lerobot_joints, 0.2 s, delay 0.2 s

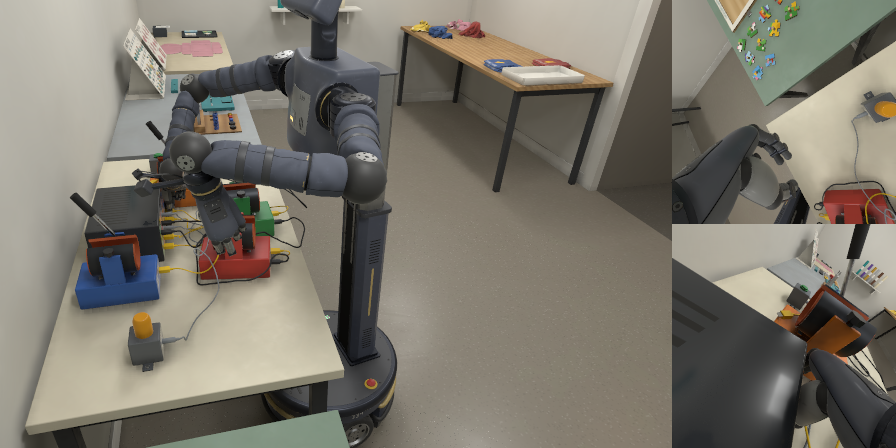R joints 73 39 -115 93 -122 91 -9, 473 -308 843, 11 -2 -99, -20 -98 0, 14, tips 13 32 124, 25 61 126, 6 62 125, -10 43 56, -22 42 51. L joints 89 70 -80 96 -80 112 -64, 442 371 1132, -24 -63 -74, 14 -78 61, 29, tips 15 -25 124, 23 -68 126, 6 -69 125, -10 -40 66, -22 -39 59. Torso joints 798. Base. Camera 615 1269 1711, -38 -77 -52, -91 42 4
{"right_j1.pos": 73.3, "right_j2.pos": 38.5, "right_j3.pos": -115.0, "right_j4.pos": 93.1, "right_j5.pos": -122.1, "right_j6.pos": 91.4, "right_j7.pos": -9.0, "right_grip.pos": 15, "right_thumb_x.pos": 12.5, "right_thumb_y.pos": 32.0, "right_thumb_z.pos": 124.5, "right_index_x.pos": 25.1, "right_index_y.pos": 60.8, "right_index_z.pos": 126.0, "right_middle_x.pos": 6.4, "right_middle_y.pos": 61.9, "right_middle_z.pos": 124.8, "right_ring_x.pos": -10.4, "right_ring_y.pos": 43.1, "right_ring_z.pos": 55.7, "right_little_x.pos": -21.9, "right_little_y.pos": 41.8, "right_little_z.pos": 50.7, "left_j1.pos": 88.7, "left_j2.pos": 69.8, "left_j3.pos": -80.1, "left_j4.pos": 95.7, "left_j5.pos": -80.4, "left_j6.pos": 111.9, "left_j7.pos": -64.0, "left_grip.pos": 30, "left_thumb_x.pos": 14.6, "left_thumb_y.pos": -24.9, "left_thumb_z.pos": 124.3, "left_index_x.pos": 23.3, "left_index_y.pos": -68.4, "left_index_z.pos": 125.6, "left_middle_x.pos": 6.1, "left_middle_y.pos": -68.6, "left_middle_z.pos": 125.2, "left_ring_x.pos": -9.8, "left_ring_y.pos": -40.3, "left_ring_z.pos": 65.8, "left_little_x.pos": -21.6, "left_little_y.pos": -39.2, "left_little_z.pos": 59.2, "t1.pos": 797.6, "forward.pos": 0.0, "left.pos": 0.0, "turn_left.pos": 0.0}

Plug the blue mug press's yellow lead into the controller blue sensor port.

{"right_j1.pos": 73.4, "right_j2.pos": 38.9, "right_j3.pos": -115.1, "right_j4.pos": 93.5, "right_j5.pos": -122.1, "right_j6.pos": 91.6, "right_j7.pos": -8.9, "right_grip.pos": 29, "right_thumb_x.pos": 13.6, "right_thumb_y.pos": 24.3, "right_thumb_z.pos": 123.5, "right_index_x.pos": 24.3, "right_index_y.pos": 69.6, "right_index_z.pos": 124.9, "right_middle_x.pos": 6.2, "right_middle_y.pos": 69.7, "right_middle_z.pos": 124.8, "right_ring_x.pos": -10.4, "right_ring_y.pos": 41.1, "right_ring_z.pos": 59.7, "right_little_x.pos": -21.9, "right_little_y.pos": 39.8, "right_little_z.pos": 54.7, "left_j1.pos": 88.7, "left_j2.pos": 69.9, "left_j3.pos": -80.1, "left_j4.pos": 95.7, "left_j5.pos": -80.4, "left_j6.pos": 111.9, "left_j7.pos": -64.0, "left_grip.pos": 30, "left_thumb_x.pos": 14.0, "left_thumb_y.pos": -24.3, "left_thumb_z.pos": 124.3, "left_index_x.pos": 23.3, "left_index_y.pos": -69.3, "left_index_z.pos": 125.6, "left_middle_x.pos": 6.1, "left_middle_y.pos": -68.6, "left_middle_z.pos": 125.2, "left_ring_x.pos": -9.8, "left_ring_y.pos": -40.4, "left_ring_z.pos": 66.0, "left_little_x.pos": -21.0, "left_little_y.pos": -39.0, "left_little_z.pos": 58.4, "t1.pos": 797.5, "forward.pos": 0.0, "left.pos": 0.0, "turn_left.pos": 0.0}
